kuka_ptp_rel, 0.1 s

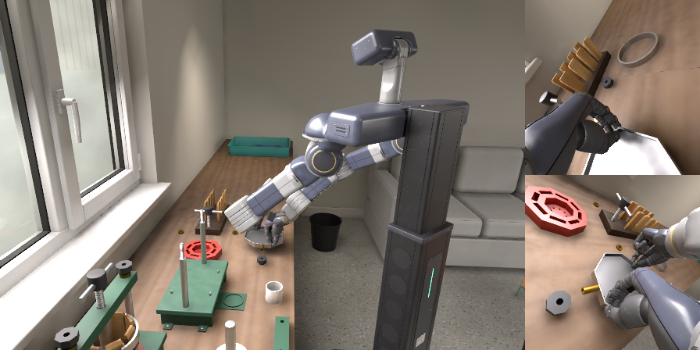R joints -20 58 -97 76 23 -85 105, 369 164 49, 0 0 -100, 100 5 0, 0, tips 14 42 123, 22 54 125, 6 55 125, -10 41 57, -22 41 52. L joints 45 50 -99 90 16 -63 64, 524 136 49, 0 0 -100, -100 -4 0, 0, tips 14 -42 124, 22 -55 126, 5 -55 124, -10 -42 57, -22 -41 52. Torso joints 612. Base. Camera -607 932 735, 77 -56 -31, -59 -81 1

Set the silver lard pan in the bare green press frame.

R: PTP_REL {A1 0.11, A2 0.28, A3 0.31, A4 0.51, A5 0.20, A6 -0.51, A7 -0.23}
L: PTP_REL {A1 0.01, A2 0.39, A3 0.40, A4 0.66, A5 0.49, A6 -0.68, A7 -0.24}
L: GRIP(0.4)
L: SET_index({index_x -0.4, index_y 1.3, index_z 0.2})
L: SET_ring({ring_x -1.0, ring_y -0.8, ring_z -0.4})
L: SET_little({little_x -0.3, little_y -0.8, little_z -0.9})
